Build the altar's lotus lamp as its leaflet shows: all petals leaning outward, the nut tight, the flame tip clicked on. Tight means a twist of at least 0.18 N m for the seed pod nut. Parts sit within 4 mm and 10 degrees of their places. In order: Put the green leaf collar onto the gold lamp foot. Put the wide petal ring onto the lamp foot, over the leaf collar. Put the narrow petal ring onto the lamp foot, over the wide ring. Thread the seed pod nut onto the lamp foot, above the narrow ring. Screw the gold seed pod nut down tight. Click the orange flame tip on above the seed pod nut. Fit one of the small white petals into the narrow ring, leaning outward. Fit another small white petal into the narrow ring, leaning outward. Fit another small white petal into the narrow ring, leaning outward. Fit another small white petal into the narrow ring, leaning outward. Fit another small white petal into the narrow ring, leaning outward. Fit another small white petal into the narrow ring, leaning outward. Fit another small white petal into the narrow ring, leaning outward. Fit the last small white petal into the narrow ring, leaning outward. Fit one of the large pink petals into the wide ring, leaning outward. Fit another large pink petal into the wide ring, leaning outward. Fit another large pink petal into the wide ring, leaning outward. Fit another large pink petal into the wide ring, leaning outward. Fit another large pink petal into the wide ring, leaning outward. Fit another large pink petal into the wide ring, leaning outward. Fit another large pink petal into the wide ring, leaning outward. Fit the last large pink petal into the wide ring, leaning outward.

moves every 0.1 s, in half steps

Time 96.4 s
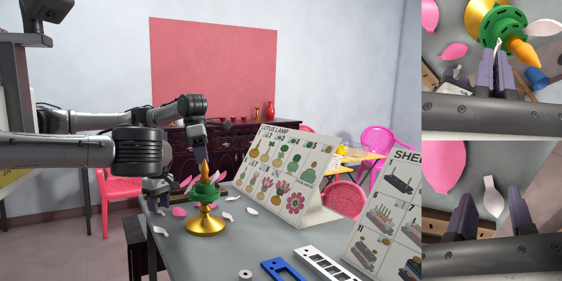C510 R455596461500600499439500421040e462529382 L492553450518595474496474404004e431527522

R500524500 L496504499500500502500
R500518500 L498504502499500506500
R500512500 L502504500500500510500
L502504500501500508500
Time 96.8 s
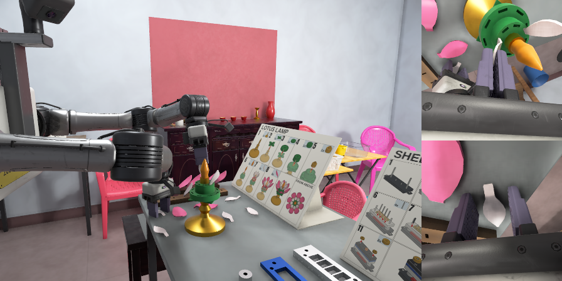C510 R455600461500600500439500421040e462532383 L493554450513596473497474404004e432528521

hold
L498502502500500502500
hold
L500502500
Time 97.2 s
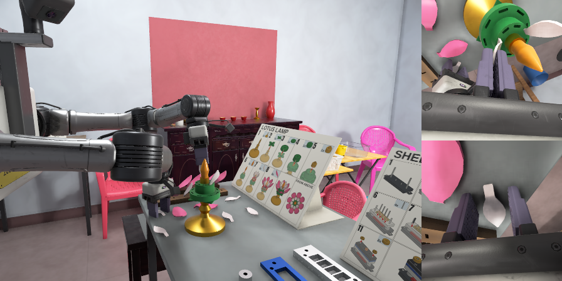C510 R456600461500600500439500421040e462532382 L493554450512596473498473404004e432528521

L504504501500500512500
L508508501501500520500
L508510501501500518500
R498500500500500500460 L504508501500500510510
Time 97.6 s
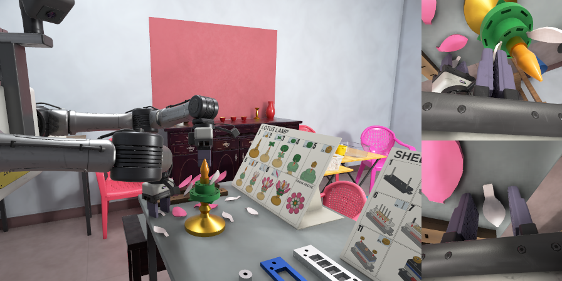C510 R455600461500600500439500421040e462532382 L494556450501596473501473404004e434528517

L502504500502500502509
hold
L500500500500500500500
hold
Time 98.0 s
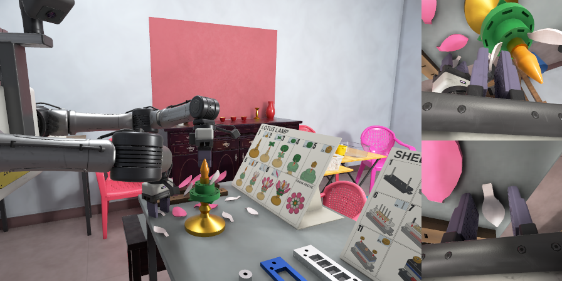C510 R455600461500600500439500421040e462532382 L494556450500596473501473404013e434528516

hold
hold
hold
hold
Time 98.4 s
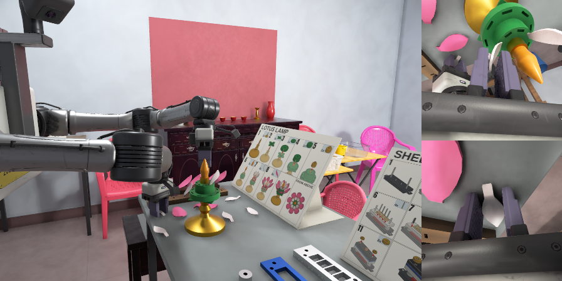C510 R455600461500600500439500421027e462532382 L494556450500596473501473404013e434528516

hold
L500498502
L499488504
L499476508500498500500
L495462518497490504500
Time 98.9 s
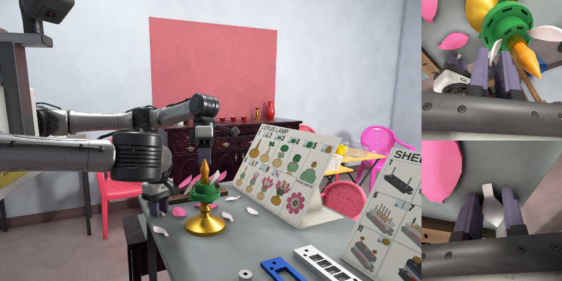C510 R455600461500600500439500421027e462532382 L494554451501596473501473404013e434527516

R502498500 L489456531495476509505e490476527
R502486502 L479460545491452521500e479482545
R499468504502504498500 L469470558487432530500e471496558
R500440516507518493500 L464478565486422536500e466502564
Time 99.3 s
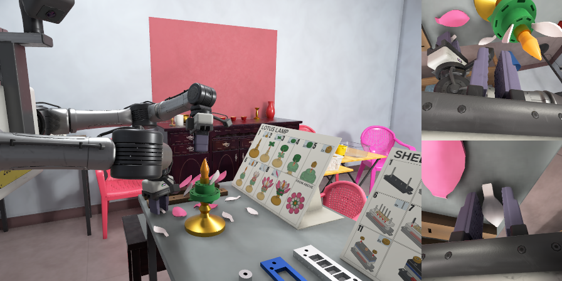C510 R455596461501600500438501422027e462530382 L490545461497594467537470412013e430524525

R500412528512536488500 L464478567488418541500
R503394545521558483500e498434514 L464478567489418545500
R504386557529572480500e493430521 L464478567489420547500
R503382563537578479500 L464476565491422549500
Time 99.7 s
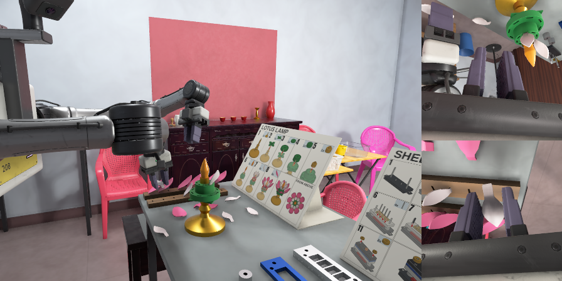C510 R456574470516598512413520454027e461516385 L482540475492589455588484454018e420524539

R501382563541578484500 L462480567492424551500
R503376561546576487500 L462474565492426553500e452488551
R505384561550572489500 L464478567494426556500e448486549
R507396560550566493500 L464476567495430558500
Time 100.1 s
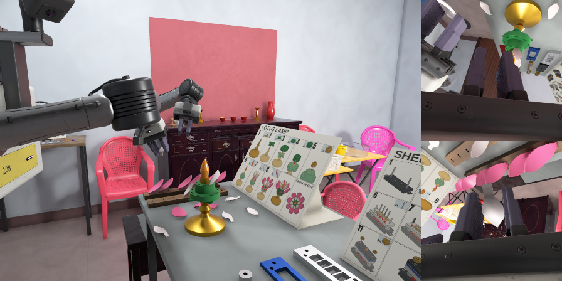C510 R457548484538588529408534517027e458505391 L473535490487581443597522509018e409522550

R508416556547556497500 L462478565497432562500
R512454540533536497500 L463476557497436560500
R515492524516518498500 L463478545498446554500
R510504512 L468482522500464538500
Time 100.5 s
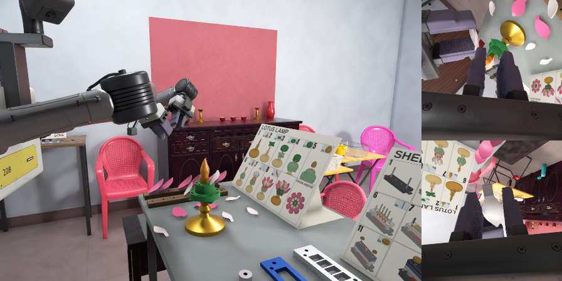C510 R459537493549579537418527550027e456502396 L465530502482573434564559548018e400521558

L476488500501482520500
L487496494499492508500
hold
L502500500500500500500
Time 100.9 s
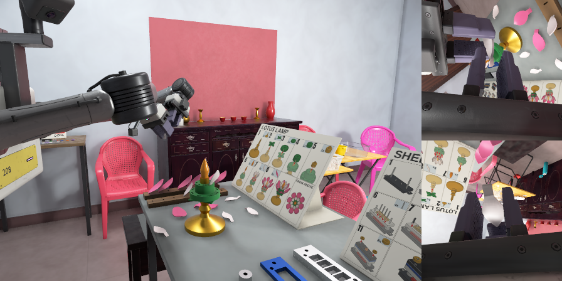C510 R459537493549579537418527551027e455503397 L462529502481571432554565553018e397521560

hold
B501500499
B502493489
R502500500 B503482472
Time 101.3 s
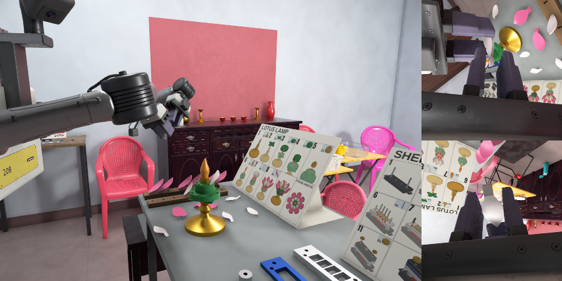C510 R460537492550579537419527552027e456503395 L463529501480571433554565553018e399521558

L501500492 B506471455
B509464446
B511465446
B510472455
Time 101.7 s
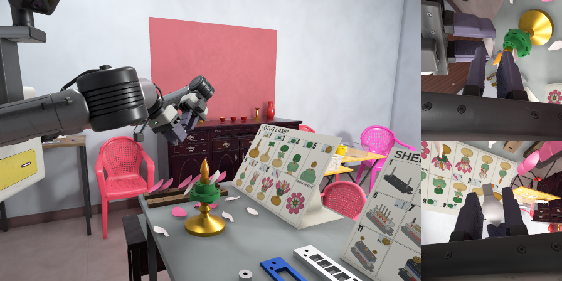C510 R476537460555579529427527563027e456503366 L480529468471571436562565544018e425521536

B506483472
hold
hold
hold
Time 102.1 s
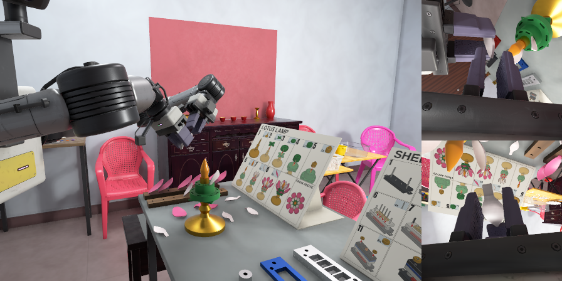C510 R480538450556579526431527567027e456503356 L484529458467571438564565541018e433521528

hold
hold
hold
hold
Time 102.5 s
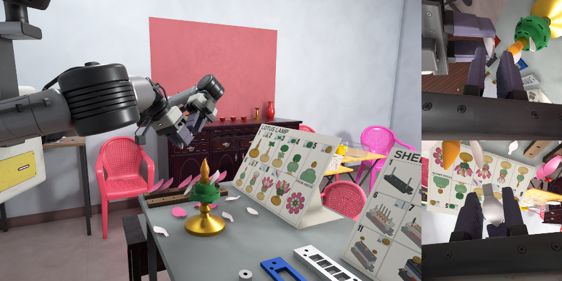C510 R480537450556579526431527567027e456503357 L484529458468571438564565541018e433521528

hold
hold
hold
L499504496
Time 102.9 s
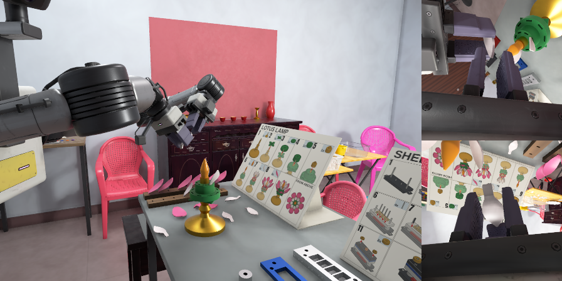C510 R480537450556579526431527567027e456503357 L484529459468571438564565541018e433521528

L497510491498500498500
L494516487496502497500
L490520484496502497500
L492516485
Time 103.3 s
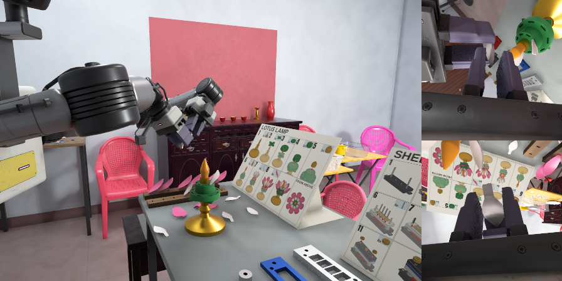C510 R480537450556579526431527567027e456503357 L483532456468571437565565539018e432523529

L496510489500500500483
hold
L500502498
hold
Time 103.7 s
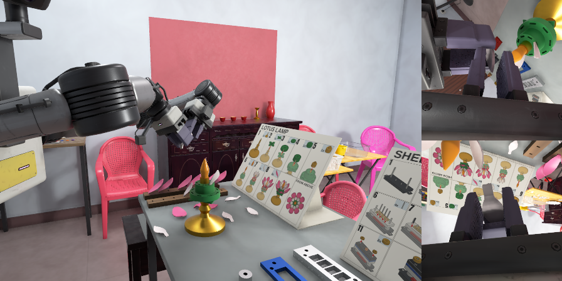C510 R480537450556579526431527567027e456503357 L482533455468571437565565539015e432523529

hold
hold
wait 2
R500500500500500500511
hold
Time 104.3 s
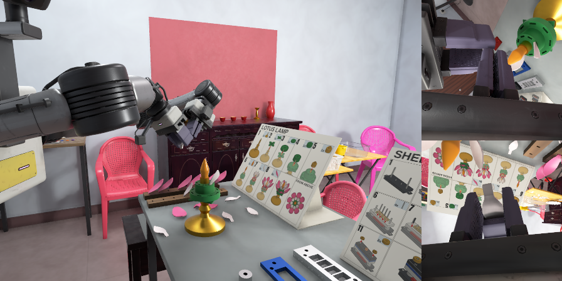C510 R480537450556579526431527567027e456503357 L482533454468571437565565539004e432523529

hold
hold
hold
hold
hold
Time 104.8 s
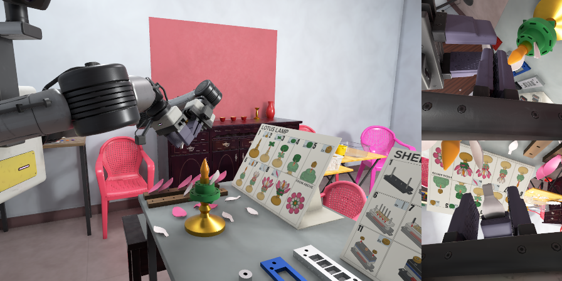C510 R480537450556579526431527567038e456503357 L482533454468571437565565539004e432523529

R493498493 L504504503
R485496480 L510508501504500499500
R481492455500500502500 L529518494520500501500
R479488426497500506500 L549528485540500502500
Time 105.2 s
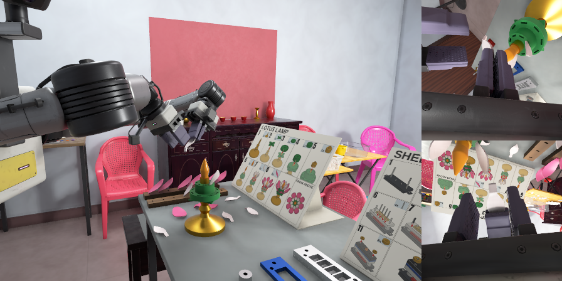C510 R476536444555579526430527567038e456502352 L487536454468576444565561546004e435523526

R483486400495500507500 L569538472559500501500
R487488387495500509500e494490394 L580544466571498499500e577454390
R488488381495500509500e486490389 L570548466565498498500e567460391
R486488389497500510500e483498396 L551546473551498496500
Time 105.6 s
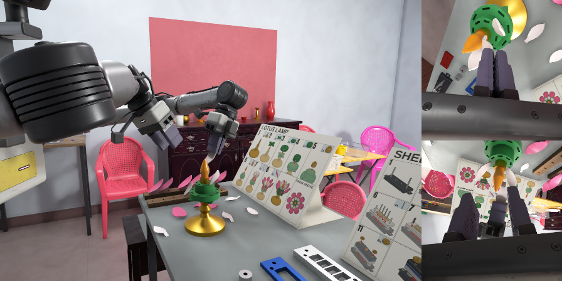C510 R473533419550583523429525566038e455500330 L502546447468593483564534568004e450515505

R488492415497500510500e484502419 L525540484531498497500
R492496446e486498447 L505530491
R498498475 L498518500504500499500
R499500492
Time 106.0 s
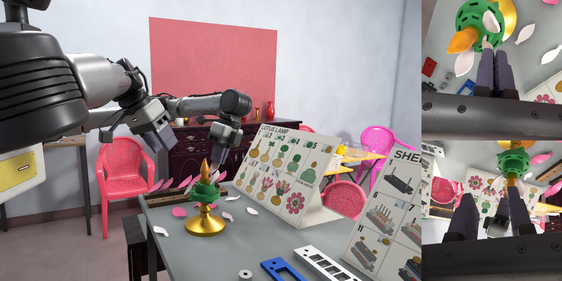C510 R472532409547585522428523565038e452500318 L503551446469595493565526572004e453515499

L500500500500500500500
hold
hold
L500504500
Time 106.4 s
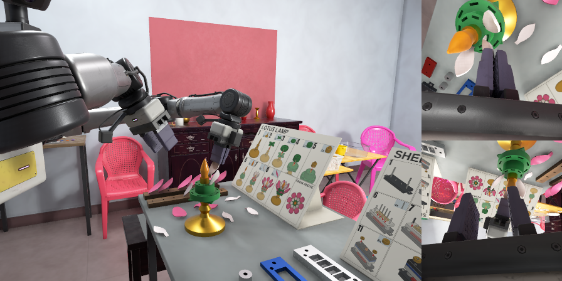C510 R472532409547585522428523565038e452500317 L503551446469595493564526572004e453515499

L500508502
L502510500
L502508498
L503506496
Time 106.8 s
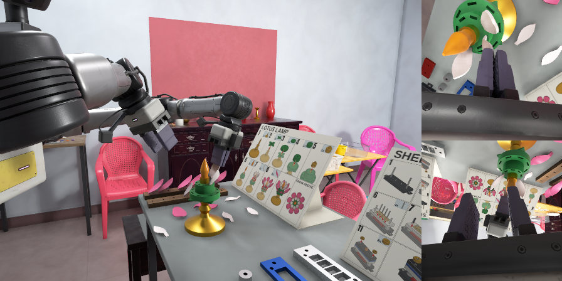C510 R472532409547585522428523565038e452500317 L504553446469595492564527572004e453516499

L503504496498500498500
L500506500495500495500
L498506502493500493500
R500500500 L498504502495500493500
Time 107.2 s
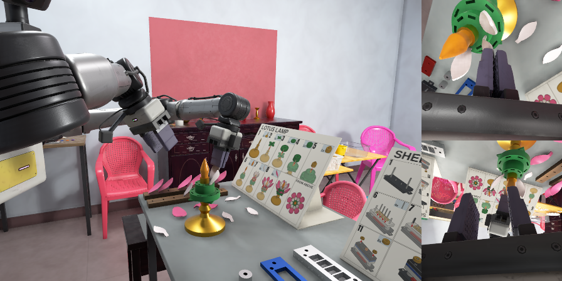C510 R472532409547585522428523565038e452500317 L503554446473596489565527571004e452517501

hold
hold
hold
L498504502491498493500
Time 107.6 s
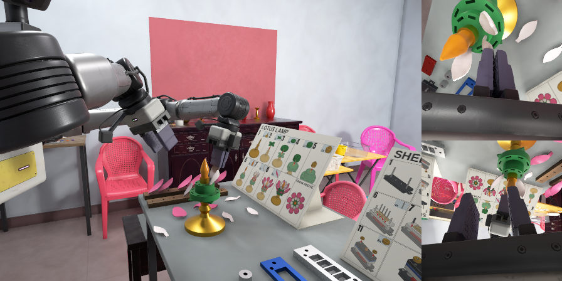C510 R472532409547585522428523565038e452500317 L503554446474596489566526570004e452517501

L495508505484498485500
L495510505486500486500
L497508504493500493510
L500504502496500497509
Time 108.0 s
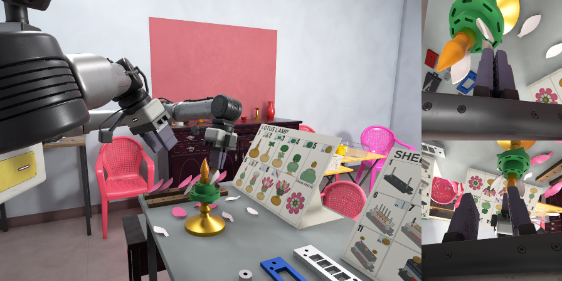C510 R472532409547585522428523565038e452500317 L502556447482596480568527569004e449520508

hold
hold
L500498500
L502490500
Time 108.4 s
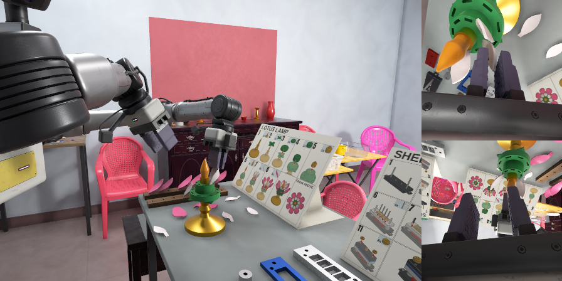C510 R472532409547585522428523565038e452500317 L502556447482596480568527568013e448520508

L503480507
L499470518500504502500
L493470533499510504500
L475494559499522506500
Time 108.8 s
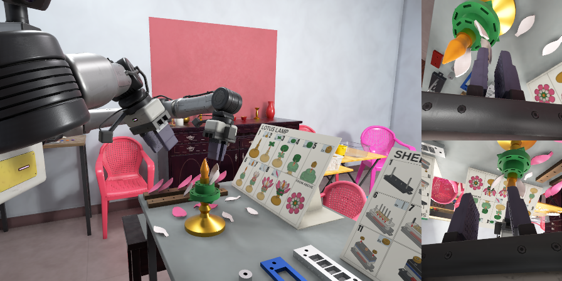C510 R472532409547585522428523565038e452500317 L502550452479596481571529564013e447518510

L459522583497530508500e463508557
L453548594497528508500
L455562596497524508500
L457572595497520506500
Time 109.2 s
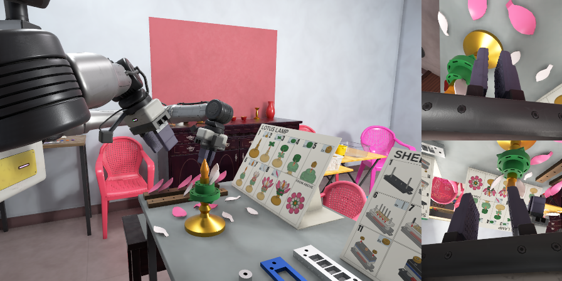C510 R472533409547585522428523565038e453500317 L492561473470594483581534548013e438522523

L460572591495518505500
L463572585495516505500
L466568576497514504500
L474552551500510502500
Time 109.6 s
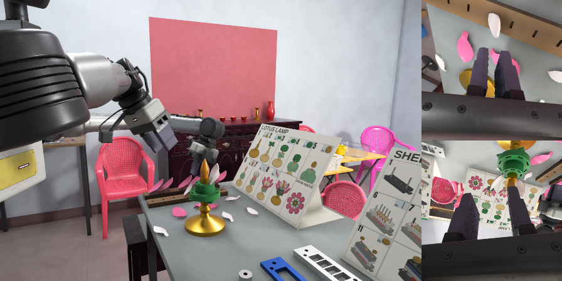C510 R472532409547585522428523565038e452500317 L484576490466593484585538538013e427529533

L482534526500506502500
L493518509
hold
hold
hold
